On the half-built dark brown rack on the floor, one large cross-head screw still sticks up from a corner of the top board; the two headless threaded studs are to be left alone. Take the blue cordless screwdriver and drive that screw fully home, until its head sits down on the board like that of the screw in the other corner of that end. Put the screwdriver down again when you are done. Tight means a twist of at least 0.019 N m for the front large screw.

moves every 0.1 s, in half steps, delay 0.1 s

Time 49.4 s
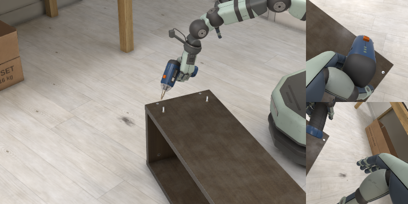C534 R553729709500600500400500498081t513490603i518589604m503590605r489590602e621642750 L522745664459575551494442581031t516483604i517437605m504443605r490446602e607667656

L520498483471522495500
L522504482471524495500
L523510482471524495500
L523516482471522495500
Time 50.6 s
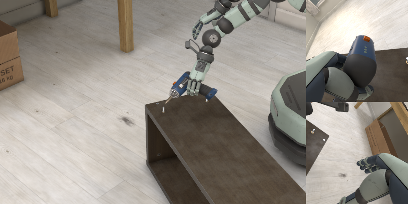C534 R553729709500600500400500498081t513490603i518589604m503590605r489590602e621642750 L537756651488599506538499592031t516484604i517438605m503442605r490446602e610666674

L525520482471522495500e494516499
L525520482471522495500e494518503
L525522482471522495500e494520499
L526522484471522495500e491524497
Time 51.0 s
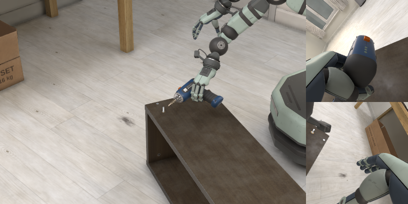C534 R553729709500600500400500498081t513490603i518589604m503590605r489590602e621643750 L543762645492598484555518581031t516484604i517438605m503442605r490446602e609670674

L524526484475520494500e489530498
L520536487479518495500e489536496
L513542492486512498500e489542492
L508540497e486546486
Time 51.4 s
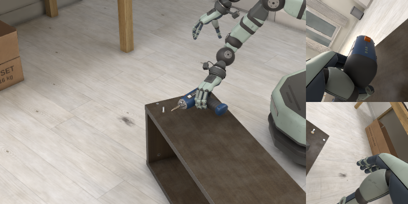C534 R553729709500600500400500498081t513490603i518589604m503590605r489590602e621643750 L546768642492595471566527570031t516484604i517438605m503442605r490446602e607674673

L502524500
hold
hold
hold
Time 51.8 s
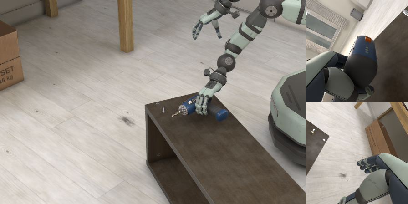C534 R553729709500600500400500498081t513490603i518589604m503590605r489590602e621643750 L547773642492595469566528569031t516484604i517438605m503443605r490446602e606680671

L502496500
hold
L500500500502500500500
L500508500504500497500
L500516500505500495500
L500520498505500493500
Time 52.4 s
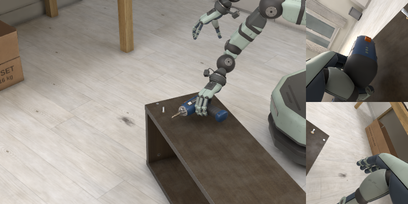C534 R553729709500600500400500498081t513490603i518589604m503590605r489590602e621643750 L547775642493596471567526570031t516484604i517438605m503443605r490446602e606680671

L500520500507500493500i500504500
L500516500505500495500
L502512500504500497500
L502506500504500497500
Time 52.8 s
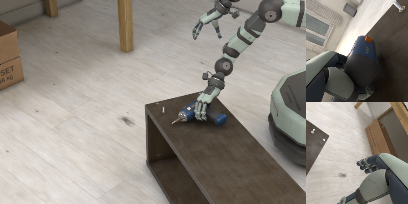C534 R553729709500600500400500498081t513490603i518589604m503590605r489590602e621643750 L547780642498597475568520571032t516484604i517438606m503443605r490446602e605683669

L500502500
hold
hold
hold
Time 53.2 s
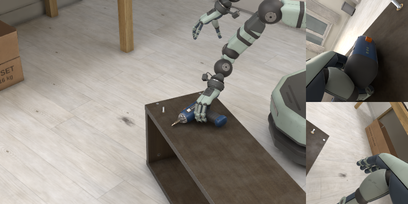C534 R553729709500600500400500498081t513490603i518589604m503590605r489590602e621643750 L546781642499597476568518571032t516484604i517438606m503443605r490446602e605684668

hold
L502498502t500498500i500502500m500501500
Lt500501500i500501500m500501500
L504496501i500499500m500499500r500499500
L505496503t500501500
Lt500501500i500499500m500498500r500498500
L502494502t500501500r500498500
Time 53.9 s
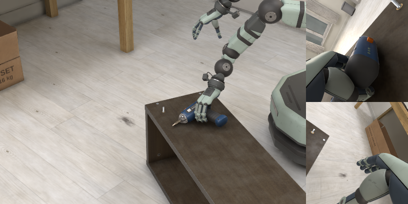C534 R553729709500600500400500498081t513490603i518589604m503590605r489590602e621643750 L547781642499597476568518571035t516486604i518435606m503442605r490446602e605684668

L502494502t500505500i500496500m500494500r500494500
L502494502t499509500i500492499m500488500r500490500
L502494502t497513500i500489499m500485500r500485500
L502494502t497515499i500490499m500486499r500482500
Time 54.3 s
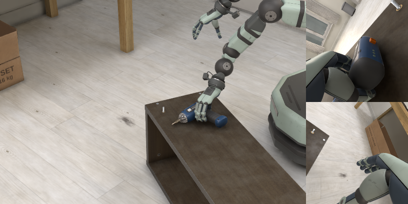C534 R553729709500600500400500498081t513490603i518589604m503590605r489590602e621643750 L547780643499597476568518571045t515491604i518432606m503436606r490440602e605683669

L502494502t498513499i500490500m500488499r500483500
L504490501t499509499i500491500m500489499r500485499
L504480501t500504500i500493500m500492500r500490499
L502466502t500500501
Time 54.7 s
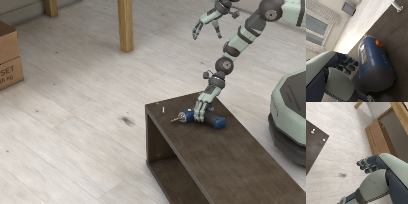C534 R553729709500600500400500498081t513490603i518589604m503590605r489590602e621643750 L548778643499597476568518571078t512508603i518417605m503417605r490417602e605680669

L502448502r500498500
L505436503
L512434512
L519440519
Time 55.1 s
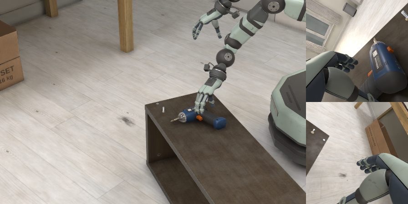C534 R553729709500600500400500498081t513490603i518589604m503590605r489590602e621643750 L548769643499597476568518571080t512507604i518415605m503415605r490414602e607673668

L514464514e510472496
L507486505
hold
hold
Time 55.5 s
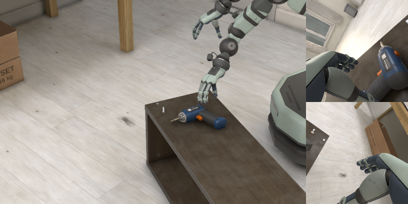C534 R553729709500600500400500498081t513490603i518589604m503590605r489590602e621643750 L551761646499597477568518571080t513507604i518415605m503415605r490414602e609665668

hold
hold
hold
hold
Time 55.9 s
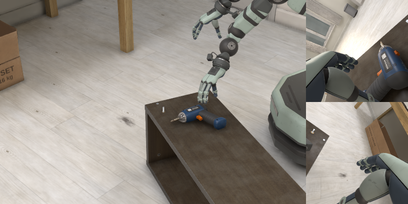C534 R553729709500600500400500498081t513490603i518589604m503590605r489590602e621643750 L551761646499597476568518571080t513507604i518415605m503415605r490414602e609665668

hold
hold
hold
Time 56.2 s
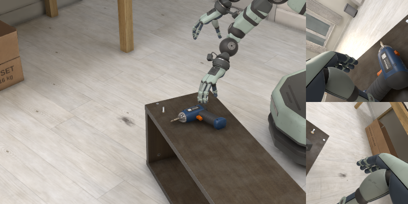C534 R553729709500600500400500498081t513490603i518589604m503590605r489590602e621643750 L551761646499597476568518571080t513507604i518415605m503415605r490414602e609665668

hold
hold
hold
hold
hold
L500498500
done
